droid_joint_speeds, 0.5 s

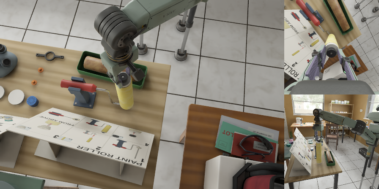R joints -28 120 89 67 62 102 -93, 796 -97 1064, 0 0 -100, -77 64 0, 36. Torso joints 618. Base. Camera 1103 5 1790, -33 -5 -94, -16 99 1

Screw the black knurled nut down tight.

[0.01, -0.12, -0.18, 0.00, 0.17, 0.11, 1.60, 0.90, 0.000, 0.000, 0.000, 0.000]
